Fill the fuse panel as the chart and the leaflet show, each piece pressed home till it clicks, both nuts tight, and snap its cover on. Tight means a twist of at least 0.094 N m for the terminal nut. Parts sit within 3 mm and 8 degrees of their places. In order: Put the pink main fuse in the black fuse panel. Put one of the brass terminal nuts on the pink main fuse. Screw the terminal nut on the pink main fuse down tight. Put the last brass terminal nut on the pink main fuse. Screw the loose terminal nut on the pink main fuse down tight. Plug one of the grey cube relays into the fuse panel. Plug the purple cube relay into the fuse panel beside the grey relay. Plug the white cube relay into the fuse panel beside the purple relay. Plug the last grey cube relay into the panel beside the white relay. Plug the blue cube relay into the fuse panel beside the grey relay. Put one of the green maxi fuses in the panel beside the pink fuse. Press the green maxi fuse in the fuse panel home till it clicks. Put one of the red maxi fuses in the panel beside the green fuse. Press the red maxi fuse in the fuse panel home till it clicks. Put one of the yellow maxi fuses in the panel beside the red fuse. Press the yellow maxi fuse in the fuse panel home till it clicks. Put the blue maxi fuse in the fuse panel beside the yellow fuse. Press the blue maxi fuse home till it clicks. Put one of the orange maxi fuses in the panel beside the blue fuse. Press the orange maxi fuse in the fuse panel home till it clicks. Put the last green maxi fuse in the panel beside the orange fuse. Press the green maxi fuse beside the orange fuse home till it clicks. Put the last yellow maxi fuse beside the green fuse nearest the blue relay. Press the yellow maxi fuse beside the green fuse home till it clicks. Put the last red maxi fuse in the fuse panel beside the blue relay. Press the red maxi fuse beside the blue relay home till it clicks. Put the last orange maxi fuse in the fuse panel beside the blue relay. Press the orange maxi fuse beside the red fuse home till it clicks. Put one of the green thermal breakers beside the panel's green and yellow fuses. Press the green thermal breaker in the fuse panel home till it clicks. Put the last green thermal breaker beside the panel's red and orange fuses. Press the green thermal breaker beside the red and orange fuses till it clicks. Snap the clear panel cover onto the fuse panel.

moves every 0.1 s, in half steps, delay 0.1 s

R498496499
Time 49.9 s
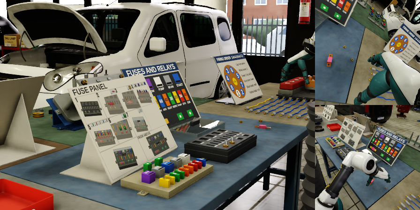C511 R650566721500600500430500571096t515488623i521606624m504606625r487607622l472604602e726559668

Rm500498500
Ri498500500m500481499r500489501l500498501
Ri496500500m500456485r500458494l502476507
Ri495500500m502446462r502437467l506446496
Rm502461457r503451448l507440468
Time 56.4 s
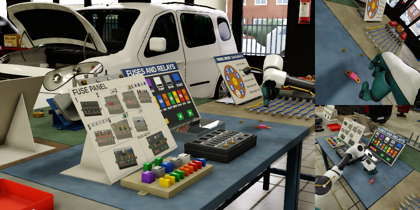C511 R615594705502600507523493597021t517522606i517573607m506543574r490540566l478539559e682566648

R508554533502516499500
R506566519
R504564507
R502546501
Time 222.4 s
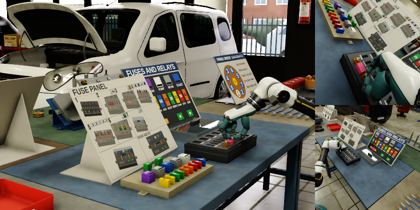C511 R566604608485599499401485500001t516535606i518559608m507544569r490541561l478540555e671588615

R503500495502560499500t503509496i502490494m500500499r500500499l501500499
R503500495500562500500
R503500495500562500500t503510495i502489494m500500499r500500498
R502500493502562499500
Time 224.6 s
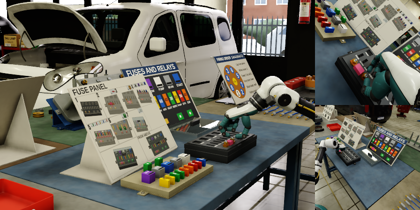C511 R566603608485599500401485492007t517531606i518562608m506544572r490542561l478540555e670587620

R499496496498408501500r500500502
R499496498498404501500r500500502l500500502
R499504498500400500500r500500502
R499504498498414501500l501500502
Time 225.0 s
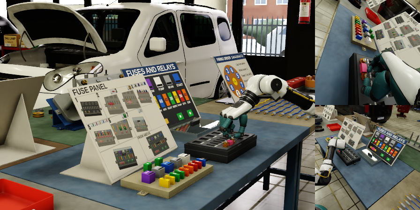C511 R566604608488599492421486441007t517531606i518563608m506544574r490542563l478540557e666580634

R501500498498452501500r500499501
Ri499500500r500499501
hold
Rr500499501
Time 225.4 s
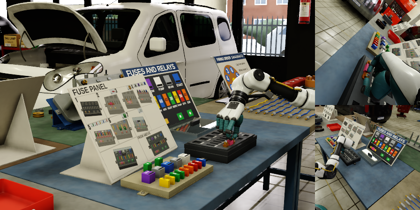C511 R566604607492599488450485415007t517531606i518562608m506544574r490541565l479539559e658574637

hold
hold
R499498498
hold
hold
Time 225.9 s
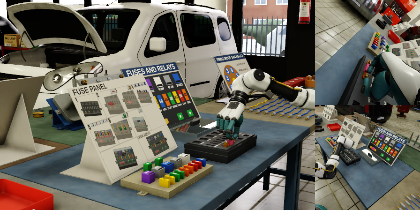C511 R565605608492599487449485415007t517531606i518562607m506544574r490540566l479539559e657574637

R502498499
Ri499501501
hold
Rt500505500i500496501
hold
R501498498500502500500i500495500
R502500499500504500500t500499500i500499500
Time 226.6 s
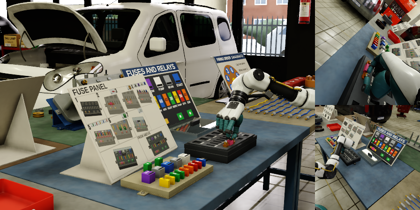C511 R565604608492599487449485415002t517534607i518560608m506544574r490540566l479539559e657574637

R502500499500508500500t501502498i501496498r500500499
R502500499500524500500m500500499r500500498l500500499
R504500499500544500500i501495498m500500498l500500498
R504500499500558500500r500500498
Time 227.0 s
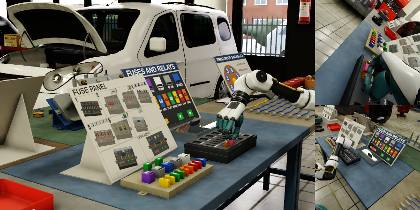C511 R565605608490599489436485425002t518534606i519559607m506543573r490540564l479540558e661577637

R504498499500562500500m500500498
R504498499500562500500t500503499l500500499
R504500499500560500500t500504499r500501499
R504500499500560500500t501505498i501494497m500500499l500500499
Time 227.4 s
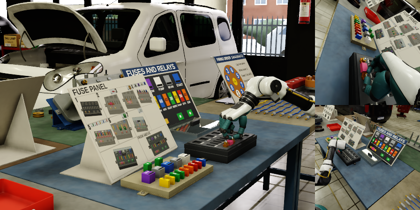C511 R565604608486599493411485458002t517534606i519559608m506544571r490540563l479540557e668583630

R504500499500562500500i501493497r500501499
R503500497502562499500t502506497m500500499r500500499l500500499
R505500496502562499500t502507497i501492496m500500499r500500499
R503500495500562500500
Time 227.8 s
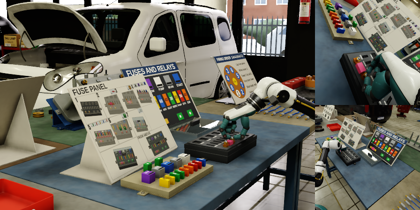C511 R566604609485599499401485499001t516534606i518559608m506544570r490541562l478540556e671588615

R503500495500562500500t503508496i502491495m500500498r500500499l501501499
R502500493502562499500
R502500493502560499500t503509496r500500498
R502500493500562500500t503510496i501490495l500500499
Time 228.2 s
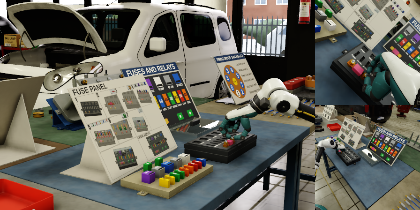C511 R566604609486599505408485535001t516535605i519558608m506544568r490541561l479540555e671588604

R501500496500562500500
R501500496500562500500t504511495i502489494m500501499r499501499l500500499
R501500496502558499500
R498500494500540500500t505513494i501488493m500500499
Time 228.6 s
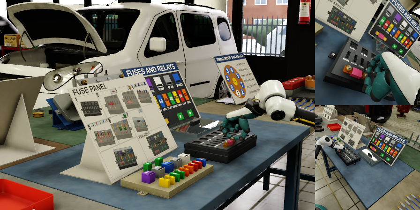C511 R567604609489599511434485573002t516534606i522558608m506544567r490542559l478541554e664584592

R496500493500518500500t504513493i499487492m500500499l500500499
Rt506514493i500486491r500500499
hold
Rt506515492m500500499r500501499
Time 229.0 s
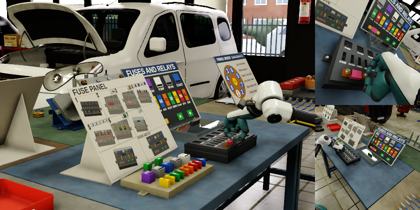C511 R567604609490599512440485578001t515535606i520558608m506544566r490542558l478541553e663583591

R496500495500498500500t503509496i500491495
R494498493500496500500t500501500i500499500m500500501r500500501
R494496495500476500500t500498500i500502500m500500501r500499501
R495492497500438500500t500496500i500504500
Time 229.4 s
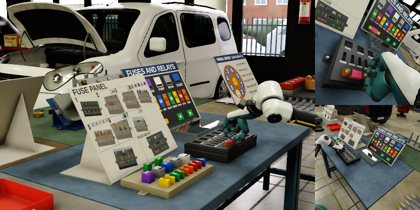C511 R566604608490599511435485575002t514534606i520558608m506544566r490542559l478541553e664583591

R498488501500408500500
R502488501500398500500t501499500i499503500m500500502r500500502l500500502
R502490499501398502500m500499505r500499504
R501494498501402502500t502500501i499501500m500500505r500499505
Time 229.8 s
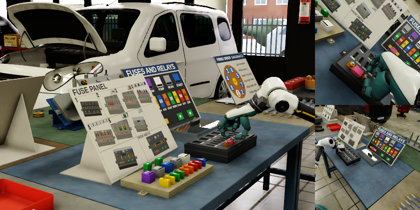C511 R566603608486599503403485519007t515531606i519563608m506544569r490541561l478540554e670588607

R499494498501404502500m500500505r500499504l500500502
R499494498498406501500i499500499r500500502
R501494498498408501500t501500500r500500502
R499498498498406501500m500500501l500500502
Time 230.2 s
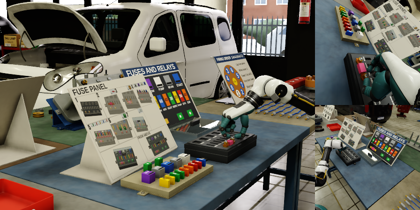C511 R565603608487599494412485456007t517531607i518563608m506544573r490540565l478540556e668583630

R499504498498402501500
R499504498498412501500l501500501
R501500496498448501500l501499502
hold
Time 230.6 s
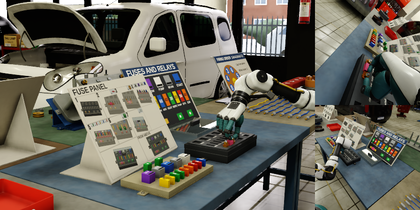C511 R565605608491599488447485417007t517531607i518563607m506544574r490540566l478540558e659575637

Ri500500501l500499501
hold
hold
Ri499500501l501500500
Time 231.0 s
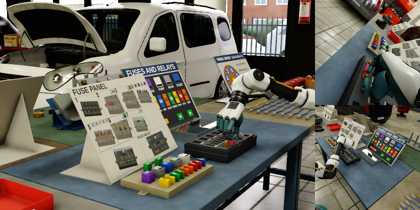C511 R565605607492599487449485415007t517531607i518562608m506544574r490540566l478539559e657574637

Rt500505500i500495501
hold
R502498499500502500500i501495500
R502500499500504500500t500500499i500498499
R502500499500514500500t501502497i501496497m500500499r500500499l500500499
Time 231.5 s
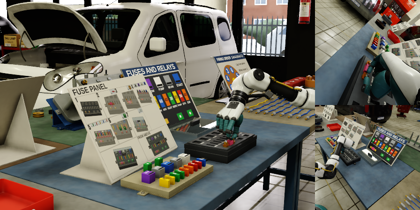C511 R565604607492599487449485416002t517534607i518559609m506544574r490540566l479539559e657574637

R502500499500534500500t501503498i501495498m500500498r500500498l500500498
R502498501500552500500m500500498
R504498501500558500500m500500498r500501498
R506500498500560500500t500504498i500496498m500500498r500501498l500500499
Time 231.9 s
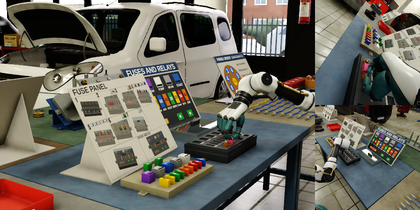C511 R565604608489599490426485435002t518534606i519558608m506544572r490540564l479539557e664579636

R504500499502562499500i500495497
R504500499502562499500t501504498i501494497r500500498l500500499
R504500499500562500500t501505498i501493497m500500499l500501499
R504500499500562500500t502506497i502492496m500500498
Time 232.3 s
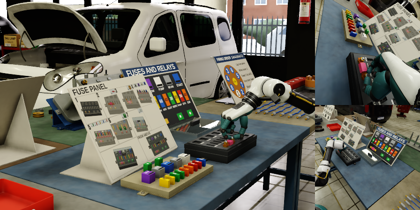C511 R565604608486599495405485472002t517534606i518559608m506544570r490541562l478540556e670585625

R503500497500562500500t502507497l501500499
R503500497502562499500
R503500495502562499500t503508496i501491495m500500499r500501499
R503500495502556499500t503509496i501489495l500500499
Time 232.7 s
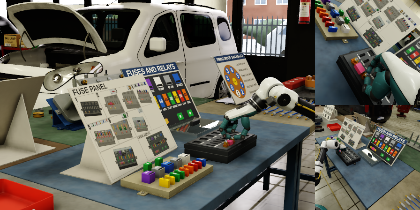C511 R566604609485599501402485514001t516534606i519558608m506544568r490541561l479540555e671588610

R503500495500542500500
R503500495500528500500t503511495i502489494m500500499r500500499l500501499
R503500495502520499500
R501500496502520499500t504512494i502488493r500500498
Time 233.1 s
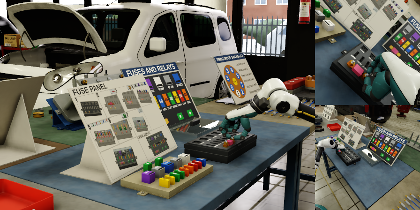C511 R566604609486599505408485536001t515535606i518558608m506544567r490542560l478541554e670588602

R501500496500520500500
R501500496500520500500t505513493i503487492m500501499l500500499
R501500496500522500500
R501500496500522500500t505514493i503486492m500500499r500501499
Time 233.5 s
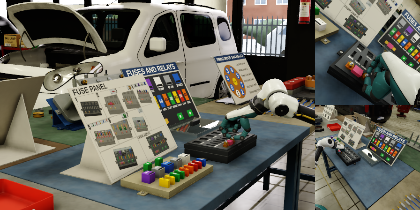C511 R566604609487599507414485548001t515535606i518558608m506545566r490542559l478541553e669587598

R500500494500520500500
R500500494500520500500t505515492i503485491m500500499l500500499
R499498498500494500500t506516491i504485490m500500499
hold
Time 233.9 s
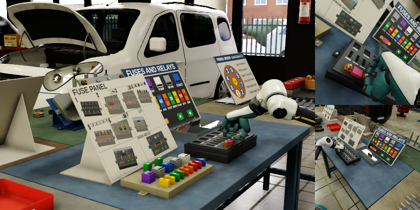C511 R566604609487599508418485555001t515535606i518558608m506544565r490542558l478541552e668586597

Rt506517490i504484489m500500499r499500499l501501499
hold
Rt505518489i504483488m500501499r500501499
R499496496500498500500t503510496i502491495
R500496492500496500500t500500501i500499500m500500501r500500501l500499500
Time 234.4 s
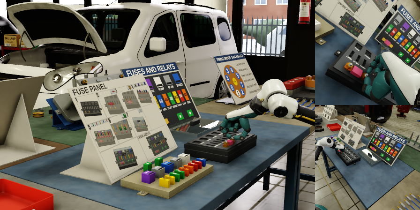C511 R566604609487599508416485551002t516535606i518557608m506545564r490543557l479542552e669587598

R500492492500474500500t500498500i500502500m500499501r500499501
R498490492500438500500t500495501i499504500
R499488498500412500500t500497499
R501488502501406502500t501499500i500503500m500499503r500500502l500500502
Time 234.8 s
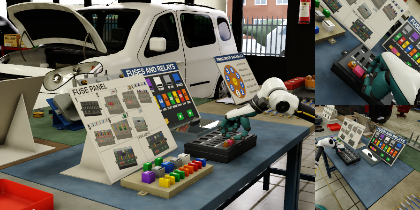C511 R565603608486599503403485518006t516531607i518561608m506544565r490542558l478541552e670588607

R502492501501410502500m500500506r500500504l501499505
R499494498500410500500m500500506
R499494496498410501500m500500505r500500503l500499502
R499496496498408501500m500500504l500500502
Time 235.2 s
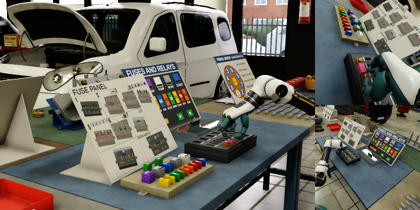C511 R565603608487599494411486457006t517532606i518562608m506544571r490542562l479539556e668583629

R499504498498406501500r500500502
R499506498498410501500
R500500500498442501500l500500502
R502498499498476501500t501500500r500499501
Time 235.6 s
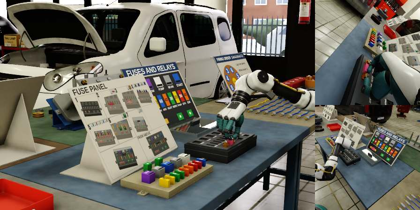C511 R565604607492599488448485416006t517532606i518562608m506544574r490542564l478539558e657574637

hold
Ri499501500r500499501
Rr500499501
hold
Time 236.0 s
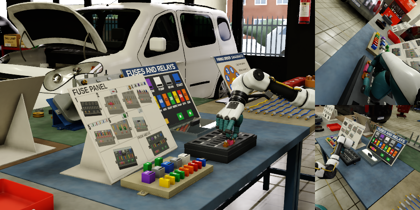C511 R565605607492599487449485415007t518532606i518563608m506544574r490541565l478539559e657574637

Rt500505500i501495500
Rr500500501
R501498498501502498500i501495500
R501498498499504498500t500499499i500499500
R503500497500510500500t500502498i500496498m500500499r500500499l501500499
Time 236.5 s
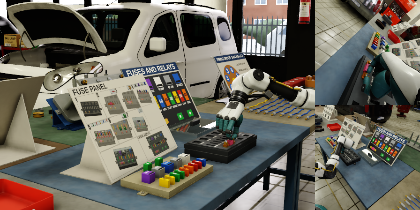C511 R565604607493599487448485416002t518534607i519559608m506544574r490540566l478539559e657574637

R504500499500528500500t500504497m500500498r500500498l501500498
R504498499502548499500r500500497
R504498499500560500500m500500498
R504498499501562502500t501503499l500500499
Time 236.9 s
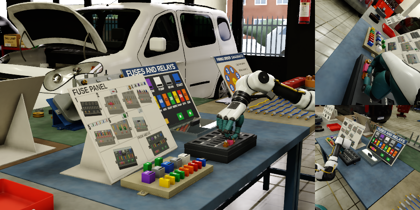C511 R565605607490599489430486430002t517534606i518559607m506544572r490540564l479540558e664579636

R504498499501562502500i501496499
R504500499502560499500t501504499i501495498m500500499r500501499l500500499
R504500499502562499500t501505498i501493497m500500498r500501498
R503500497502562499500t502506497l500500499
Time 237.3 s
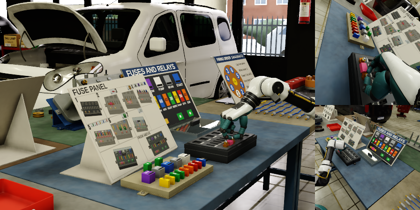C511 R565604608486599494408485465002t517534606i518559608m507544571r490541563l479540557e670585625

R503500497500562500500t502507497i501492496
R503500497500560500500i502491496m500500499
R503500497502560499500t503508496i502491495r500500499l500501499
R503500495502562499500
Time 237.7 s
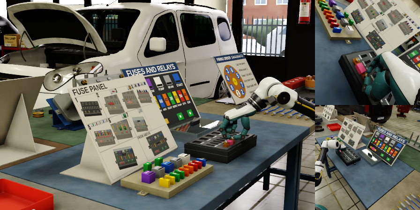C511 R566604608485599500401485506002t516534606i519558608m507544569r490541561l479540556e671588611

R503500495502562499500t503509496i501491495m500500499
R503500495502562499500
R503500495502562499500t504510495i502490494m500500499r500500499l501500499
R500500494500562500500
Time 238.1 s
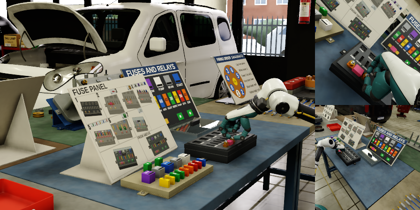C511 R566604609487599506410485542001t516535606i518558608m507544568r490541561l478541555e669587600

R500500494500562500500t504511495i503488493m500500499r499501498l500500499
R500500494500556500500
R499498498500492500500t504513494i500487492m500500498l500500499
Rt505514493i496487491r500500499
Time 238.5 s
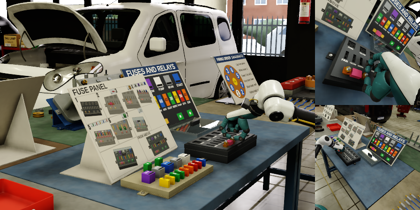C511 R567604609490599511436486575001t515535606i526557608m507544567r490542559l478541554e665584592

hold
Rt506515493i497485490m500501499
hold
Rt506513493i501486491l500501499
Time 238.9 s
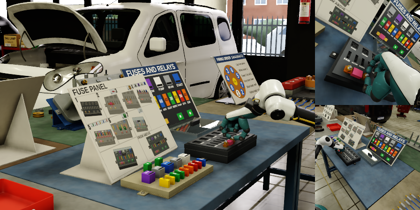C511 R566604608489599509426486565002t515535606i520558609m507545565r490542558l478541553e666585594

R499498498500498500500t502505498i500495497m500499500l500500499
R499496496500492500500t500499500i500501500l500500501
R499492496501460502500t500497501i500503500l500499501
R499490498501422502500t500496500i500504500
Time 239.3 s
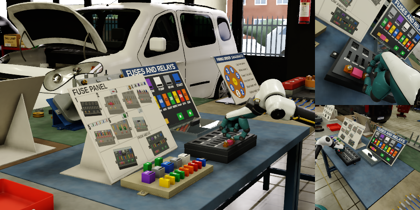C511 R566604608488599508419486557003t515533606i520559608m507544565r490542558l478541553e667586596

R502488501502402501500t500498500i499504500m500500503r500500502l500500501
R502490501501402502500t501499500m500500506r500499505l501499503
R500492500500406500500t502500500i499501499m500500506l501498503
R499494498498406501500i499500499m500500505r500499505l501499503
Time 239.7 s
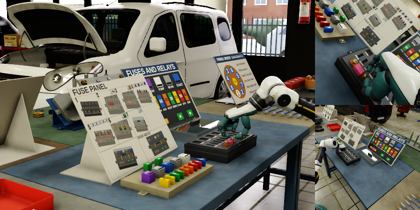C511 R566603608485599500401485495007t516531606i519563608m507544570r490541562l478539556e670587616

R501494496498408501500m500500504r500499503
R501498498498406501500i499500500r500500502l501500502
R499502498498406501500r500500501l500500502
R499506498498404501500
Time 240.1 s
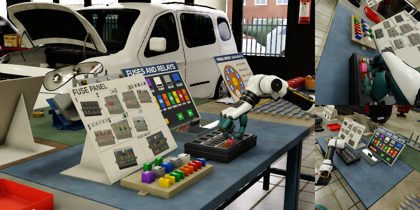C511 R565604608489599491424486436007t517531606i518563608m507543574r490540565l479539559e664579635

R499502498498428501500
R501496498498464501500
hold
hold
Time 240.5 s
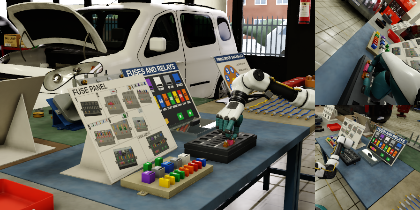C511 R565605607492599487449485415007t517531606i518563607m507543574r490540566l478539559e657574637

Ri500500501
hold
Rt500502500i500498500
R500498500t500505500i500495500
R500500500500502500500
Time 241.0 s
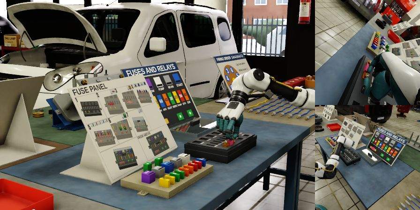C511 R565604607492599487449485415005t517532606i518562608m507543574r490540566l478539559e657574637

Ri501495500
R501500498500504500500t501502498i501496498
R502500499500520500500m500500498r500500499l501500499
R504500499500542500500r500500498l501501498
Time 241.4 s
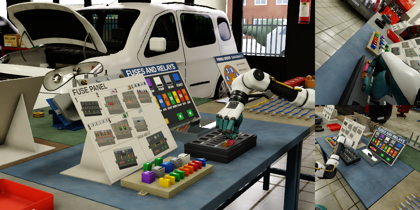C511 R565604608492599487447485417002t517534606i519559608m507543574r490540566l478539559e658575637

R506500498500556500500m500500498
R506498498500560500500m500500498r500501498
R504498499500562500500t500504499i500496499r500501498l500500499
R504500499500562500500t501504498i501494498m500500498
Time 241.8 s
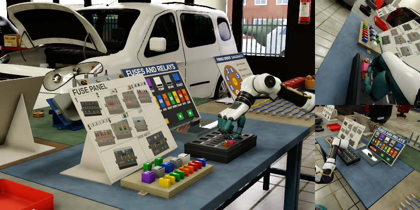C511 R565604608488599491420485443001t518535605i519559607m507544571r490541563l479540557e667581633

R503500497502562499500t501505498l500500499
R503500497502562499500t501506498i501493497r500500499l500500499
R503500497500562500500t502507497i501492496m500500499
R503500497500562500500t502508497r500500499l500500499
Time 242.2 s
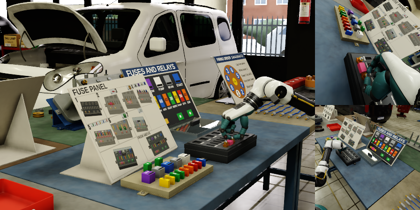C511 R565604608485599497403485482002t516534606i518559608m507544570r490541562l479540556e671587620

R503500495502562499500
R502500493502560499500t503509496i502491495m500500499r500501499
R502500493502560499500
R502500493500562500500t504511495i502490495m500500498r500500498l501501499
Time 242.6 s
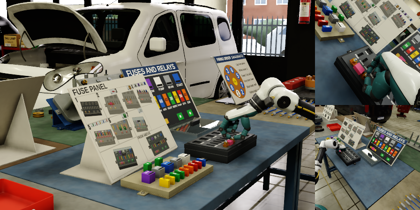C511 R566604609486599503404485523001t515535606i519558607m507544568r490541561l478540555e670588605

R500500494500562500500
R501500496500562500500t504512494i501489494r500500499
R501502496502560499500
R500502494502560499500t505513494i503488493m500501499r500501499l500500499
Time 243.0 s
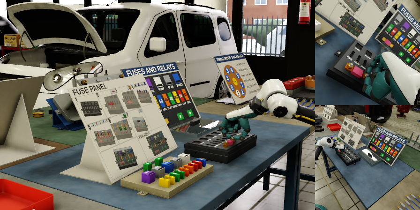C511 R566604609488599508422485561001t515535606i518558608m507544567r490541560l479541554e666585594

R498500494500544500500
R496500495500522500500t506514493i502486492l500500499
Rt506515492i498486491m500500499r499500499
R496502495i498485490
